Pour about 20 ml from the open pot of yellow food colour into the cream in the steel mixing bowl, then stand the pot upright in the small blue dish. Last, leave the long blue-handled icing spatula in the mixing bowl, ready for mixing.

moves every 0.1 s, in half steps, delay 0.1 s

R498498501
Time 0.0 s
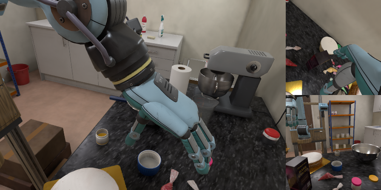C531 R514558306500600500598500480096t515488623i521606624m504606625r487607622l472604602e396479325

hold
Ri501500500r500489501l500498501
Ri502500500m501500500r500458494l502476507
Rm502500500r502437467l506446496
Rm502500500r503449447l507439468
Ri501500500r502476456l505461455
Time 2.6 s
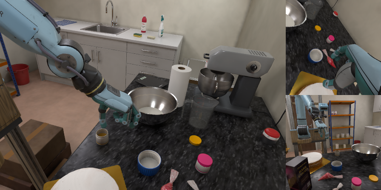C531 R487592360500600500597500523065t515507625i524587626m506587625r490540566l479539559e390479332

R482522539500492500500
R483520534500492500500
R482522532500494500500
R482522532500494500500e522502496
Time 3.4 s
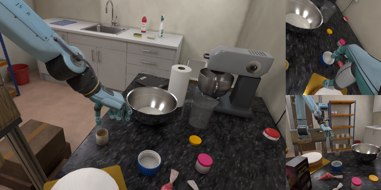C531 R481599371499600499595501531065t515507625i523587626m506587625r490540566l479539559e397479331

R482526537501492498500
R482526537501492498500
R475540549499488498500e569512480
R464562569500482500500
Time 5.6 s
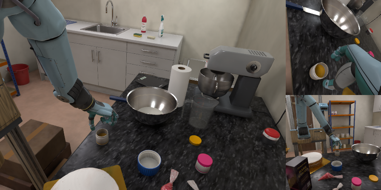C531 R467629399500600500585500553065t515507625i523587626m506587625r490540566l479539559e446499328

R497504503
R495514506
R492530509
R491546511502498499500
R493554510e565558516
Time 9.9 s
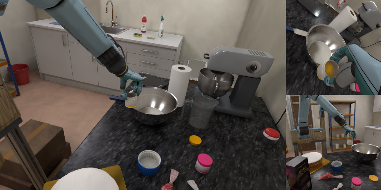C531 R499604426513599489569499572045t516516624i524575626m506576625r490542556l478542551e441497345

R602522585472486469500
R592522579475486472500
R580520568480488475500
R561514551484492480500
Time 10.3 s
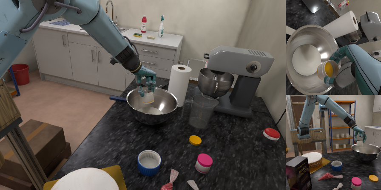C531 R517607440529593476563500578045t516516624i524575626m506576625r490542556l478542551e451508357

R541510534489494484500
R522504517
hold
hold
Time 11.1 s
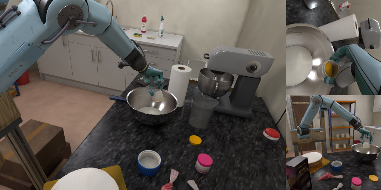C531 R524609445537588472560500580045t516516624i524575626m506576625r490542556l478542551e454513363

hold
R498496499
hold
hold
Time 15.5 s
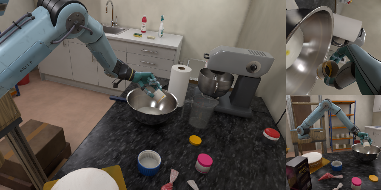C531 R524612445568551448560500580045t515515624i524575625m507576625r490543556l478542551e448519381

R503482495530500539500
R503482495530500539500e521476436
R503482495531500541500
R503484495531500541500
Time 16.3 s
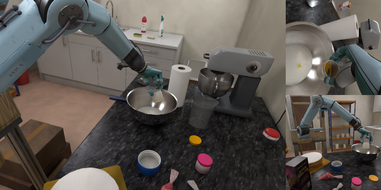C531 R524609445535589473560500580045t516515624i524575625m507576625r490543556l478542551e455513360

R507480494531500541500
R505480494530500539500
R505484494527500536500
R503486495524500531500e551542433
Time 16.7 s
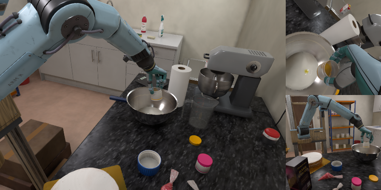C531 R524607445514598489560500580045t515515624i524575625m507575625r490543556l478542551e463517348

R503488497517500524500
R501490498513500517500
hold
hold
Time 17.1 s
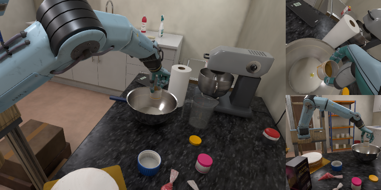C531 R525605445501600499560500580045t515515624i524575625m507575625r490543556l478542551e469522341

hold
hold
R499498496
R498498486500502500500
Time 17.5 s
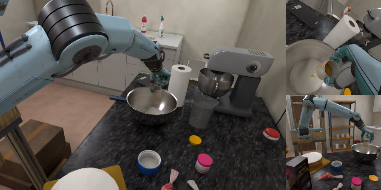C531 R524605445500600500560500580045t515515624i524575625m507575625r490543556l478542551e469522341

R495498470500506500500
R493498440500510500500
R488496410500514500500
R486498383500518500500
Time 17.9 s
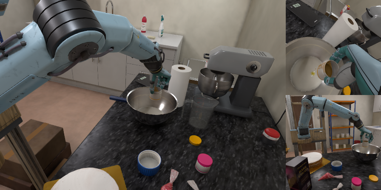C531 R524605439500600500563500578045t515515624i524575625m507575625r490543556l478542551e466517336

R486496367500522500500e442432436
R485498358500524500500e436432438
R485498356500524500500e432436441
R485504356500524500500e431442451
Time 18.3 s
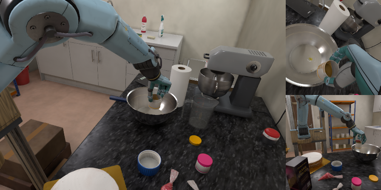C531 R522605421500600500571500571045t515515624i524575625m507575625r490543556l478542551e458509329

R485510358498524501500e432448462
R486526360498524501500e437454479
R487538370498522501500e446462499
R488542397500518500500e461472518
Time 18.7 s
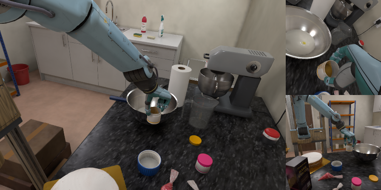C531 R520607397500600500580500560045t515515624i524575625m507575625r490543556l478542551e447499322

R491538428500512500500
R492534450500508500500
R493532460498508501500
R493530462498508501500
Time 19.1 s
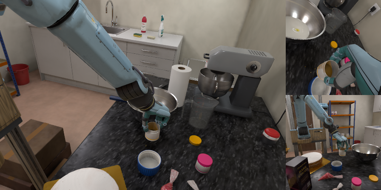C531 R519614382500600501585500553045t515515624i524575625m507575625r490543556l478542551e441495326

R494536458498508501500
R495550449500510500500
R495552449499510498500
R496544457
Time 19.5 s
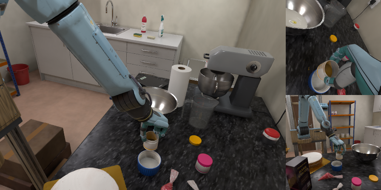C531 R518622374499600501587500548045t515515624i524575625m507575625r490543556l478542551e439496343

R498526471
hold
R498504494500502500500
hold
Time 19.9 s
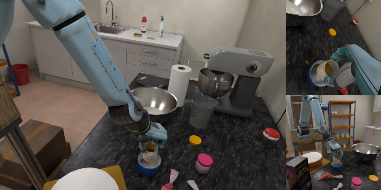C531 R518627370500600500589500547045t515515624i524575625m507575625r490543556l478542551e441497347

hold
hold
hold
hold
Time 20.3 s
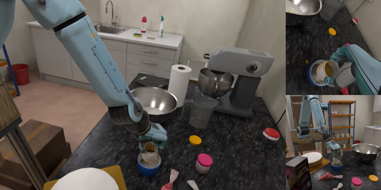C531 R518627370500600500589500546045t515515624i524575625m507575625r490543556l478542551e441497347

R499498502
hold
hold
hold
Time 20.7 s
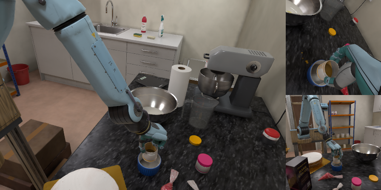C531 R518627370500600500589500546045t515515624i524575625m507575625r490543556l478542551e441497347

R498500501
R500508500
R501520502
R501538502
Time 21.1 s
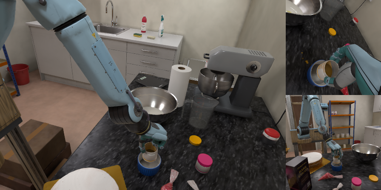C531 R518628370500600500589500546045t515515624i524575625m507575625r490543556l478542551e442498348

R501552502
R500554500
R499546498
R498534499
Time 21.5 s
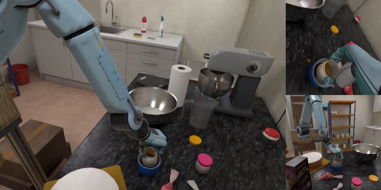C531 R518636370500600500589500546045t515515624i524575625m507575625r490543556l478542551e447503354

R498522499t502518497i498491499
R498512501
hold
hold
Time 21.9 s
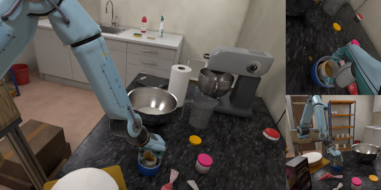C531 R518640370500600500589500546045t516515624i523575625m506575625r490543556l478542551e449505356

hold
Rt501517498i499492499m500491498
R498496501t500508499i500496499m500496499
R498494501t500499500i500501500m500501500
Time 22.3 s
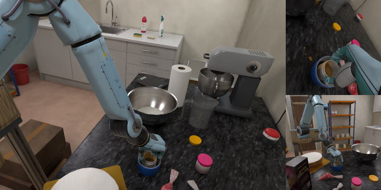C531 R518640370500600500589500546045t516515625i523575626m506575625r490543556l478542551e449505356

hold
Rm500501500
R498496499t500499500i500501500m500501500
Ri500502500m500502500
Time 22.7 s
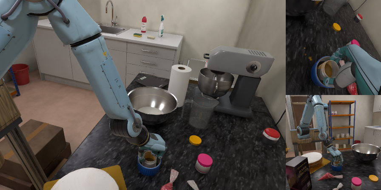C531 R518639370500600500589500546049t516513625i523576626m506577625r490543556l478542551e448505355

Rt500495500i500507500m500506500r500499501l500499501
Rt499496500r500499504l500500503
Rt499498500l500499503
Rr500499507l501497504
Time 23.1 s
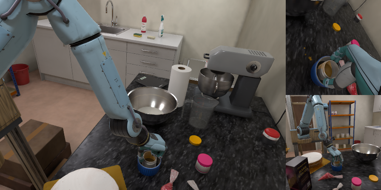C531 R518639370500600500589500546058t516509625i523583626m506582625r490541559l478541553e448505355

R498496501l501498505
R498486501r500499505l500500503
R498472501r500500502l500501503
R493444506498498501500r500500501l500500502
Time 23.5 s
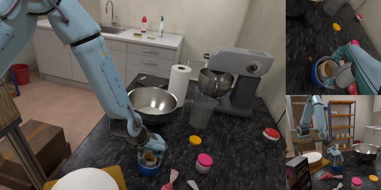C531 R518638370500600500589500546059t515510625i523583626m506583625r490540565l478539558e447504354

R487424519498494499500e449454463
R468418547497486497500e436450475
R449430575497478497500e434458494
R434446601497472497500l501500500
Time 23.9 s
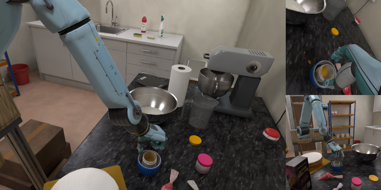C531 R515627374501600499587500550059t515510625i523583626m506583625r490540566l478539560e438496350

R428458609496468495500
R423462614496468495500
R423464612496468495500
R425464614496468495500
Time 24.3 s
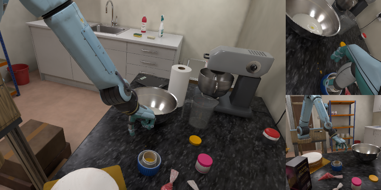C531 R504620392504600497577499564059t515510625i523583626m506583625r490540566l479539560e428492354

R425468614496468495500
R428470615496468495500
R431474618497470497500
R438480622497470497500
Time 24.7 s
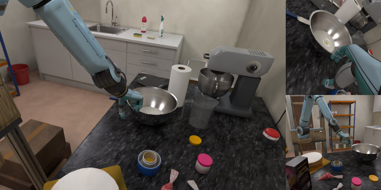C531 R492615411508600496564498577059t515510625i523583626m506583625r490540566l479539560e423490356

R443486625497472497500
R448494628497474497500
R451498631499474496500
R455502632499476496500
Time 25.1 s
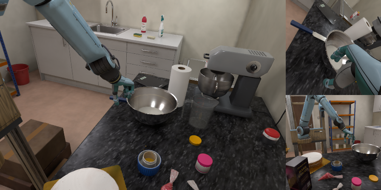C531 R483613432510599495550499586059t515510625i523583626m506583625r490540566l479539560e424493361

R457502631499476496500
R457504631496476495500
R459504631497476497500
R460504633499476496500e548550549
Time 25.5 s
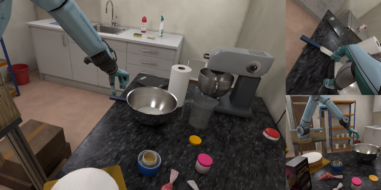C531 R477614454513599495538500593059t515510625i523583626m506583625r490540566l479539560e430499370

R461508630499478496500e549556552
R468524624499478496500e544564564
R477546613499482496500e538574574
R496578587499486498500e528578579
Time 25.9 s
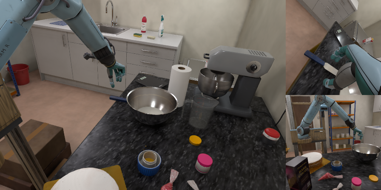C531 R471615473516599495527500596059t515510625i523583626m506583625r490540566l479539560e436506376

R510600562e515576581
R521604536e503568574
R519594523e496556564
R514568513e493542548
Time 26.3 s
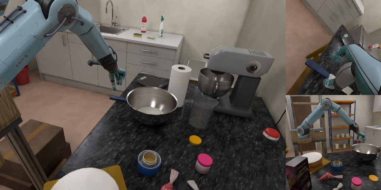C531 R473632486516599495521501598059t515510625i523583626m506583625r490540566l479539560e440521391

R509546508e493528533
R505522503e493514519
Re495506510
hold
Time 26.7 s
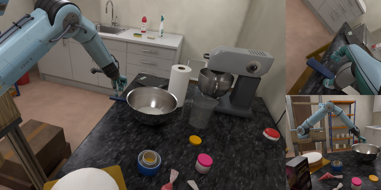C531 R474640488516599496521501598059t515510625i523583626m506583625r490540566l479539560e439525396

hold
hold
R500510500499502498500t500503500i501497500m500497500
R502522499501504498500t500507500i501493500m500493500
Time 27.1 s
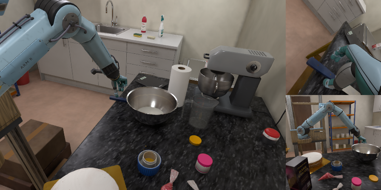C531 R475640488517599496521501598059t515510625i523583626m506583625r490540566l479539560e439525396

R506540498t500510500i500490500m500490500
R509548495502504499500t500501500i500499500m500499500
R509546495t500506499i500497499m500497499l500500499
R505534496t499500500i500498500m500498500l500500501
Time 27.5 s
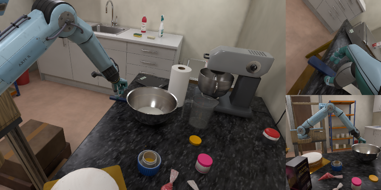C531 R476647488517598496523500597045t515516625i524577626m506576625r490540566l479539560e433528403

R502516499t500504500i500495500m500495500l500500501
Rt500501500i499500500m500500501l500500501
Rt500509498i500497499m500497499r500500499l500500498
Rt500501500i500498500m500499500r500500501l500500499
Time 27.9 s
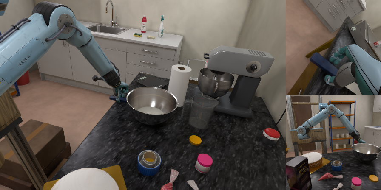C531 R476650488517598496523500597039t515520624i523574625m506573625r490540566l479539560e432530405

Rt500501500i500499500
Rt500506500i500497500m500496500r500500499l501500499
Rt500502500i500498500m500497500r500499500l501500501
Rt500503500i500496500m500495500r500499500
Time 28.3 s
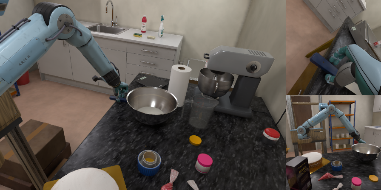C531 R476650488517598496523500597030t515525624i524571625m506570625r490540565l479539559e431530405

Rt500502500i500496500m500496500r500500501l500500501
Ri500496500m500495500
Rt500503500i500496500m500495500
Rt500503500i500496500m500495500
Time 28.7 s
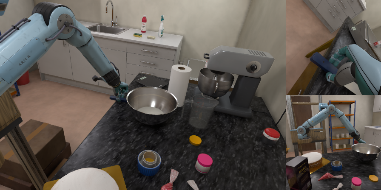C531 R476650488517598496523500597023t515527624i524566625m506565625r490540566l479539560e431530405

Rt500498500i500496500m500501500
Rt500501500i500499500m500499500
Rt501512497i499497499m500495498r500500498l500500499
Rt502522494i499493498m499490496r500500497l500500497
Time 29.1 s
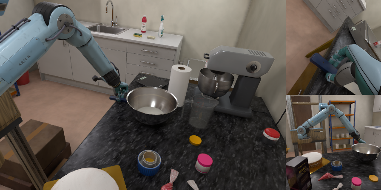C531 R476650488517598496523500597023t515526624i524564625m506563625r490540566l479539560e431530405

Rt502526491i498489496m499488494l501500497
Rt502524492r500500497
Ri499487496m500487495r500500497l501501497
hold
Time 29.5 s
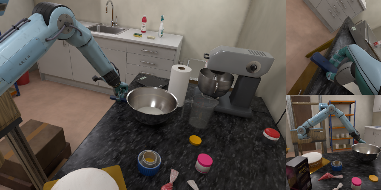C531 R476650488517598496523500597019t515529624i523564625m506562625r490540563l479539557e431530405

R499496502t502524491i499488496r500500497l500500498
R501492512r500500497l500500498
R504478528
R511456545
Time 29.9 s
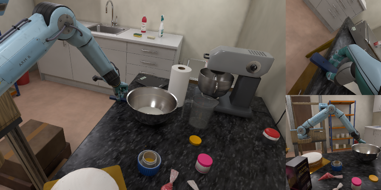C531 R476650489517598496523500597019t515529624i524563625m507562625r490540559l479540553e434531404

R514428554r500501498l500501498e589518447
R515402558e580516447
R513384550
R509372539r499501499l500501499
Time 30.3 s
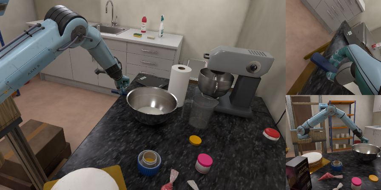C531 R479639498517598496523500597019t515529624i524563625m507563626r490540557l478541551e447533396

R504366522
R502364506
R502376479501500502500r500502499
R504398443501500504500
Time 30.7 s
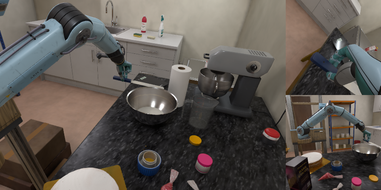C531 R480618502517598496524500597019t515529624i524563625m507563626r490541556l478542551e448527389

R508430408502500506500
R512462384502500508500e518436399
R513484373502500508500e521444394
R513498367500500508500
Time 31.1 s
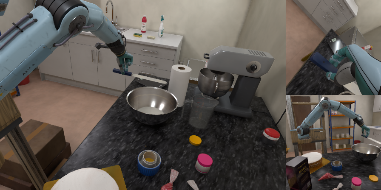C531 R482606487514599497524499597019t515529624i524563625m507563626r490543556l478542551e450516374

R513502367501500510500
R514504369501500512500
R516512385504500520500
R518524411506500527500
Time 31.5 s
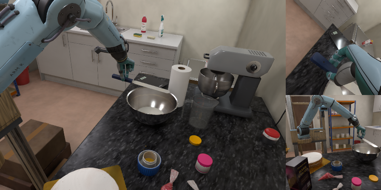C531 R483607468510600498524500597019t515529624i524563625m507563626r490543556l478542551e453511360

R519530442508500533500
R516532468508500533500
R513524486507500529500
R507516494504500522500
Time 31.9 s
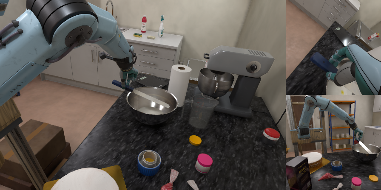C531 R486612456491600502524500597019t515529624i524563625m507563626r490543556l478542551e467521343

R504510499
R500504500502500506500
hold
hold
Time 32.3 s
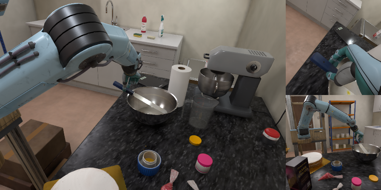C531 R487614456483599504524500597019t515529624i524563625m507563626r490543556l478542551e471526341

Rt503524492m498486494
hold
hold
R500500500499500498500
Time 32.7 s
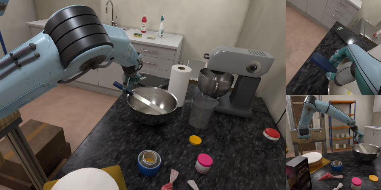C531 R487614456483598504524500597019t516529624i524563625m506562625r490543556l478542551e471526341

R504504499499500496500
R506510498498500494500
R508512498500498494500
R508512498500498494500
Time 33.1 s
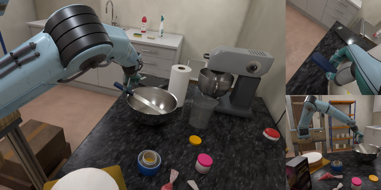C531 R488616456485599503524500597019t516529624i524563625m505561625r490543556l478542551e471525342

R506510498500500494500
R503506497499500496500
R499502498
hold
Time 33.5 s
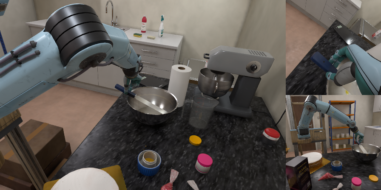C531 R489618455488599503523500597019t516529624i524563625m505561625r490543556l478542551e471525343

Rt501525491m500488494
hold
hold
Rt501513496i499494498m500494497
